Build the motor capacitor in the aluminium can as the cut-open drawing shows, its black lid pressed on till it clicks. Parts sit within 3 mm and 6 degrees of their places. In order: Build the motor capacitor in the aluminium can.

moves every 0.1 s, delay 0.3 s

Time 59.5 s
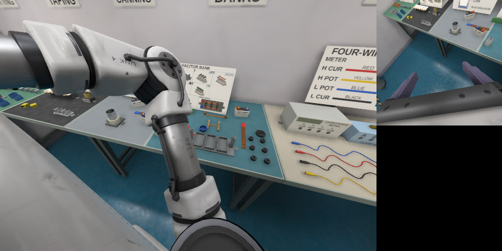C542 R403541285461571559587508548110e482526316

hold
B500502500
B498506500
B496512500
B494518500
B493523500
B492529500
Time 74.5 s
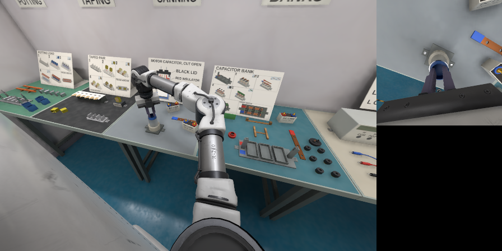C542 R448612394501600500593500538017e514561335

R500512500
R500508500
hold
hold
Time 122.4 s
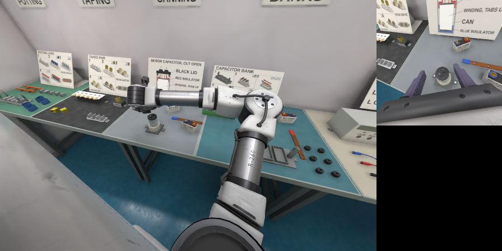C542 R449589389485564575598500520068e544551323

hold
hold
hold
hold
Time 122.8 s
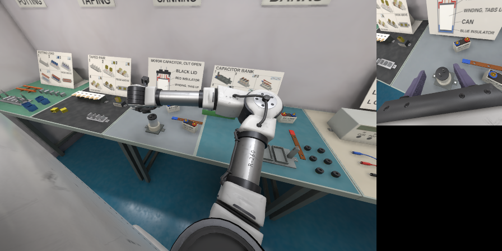C542 R449589389485564575598500520068e544551323

hold
hold
hold
hold
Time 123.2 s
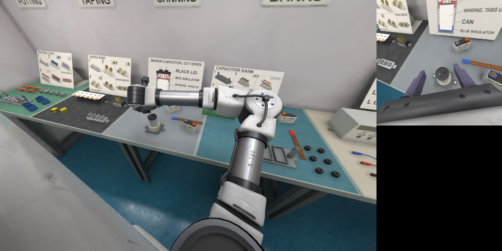C542 R449589389485564575598500520068e544551323

done
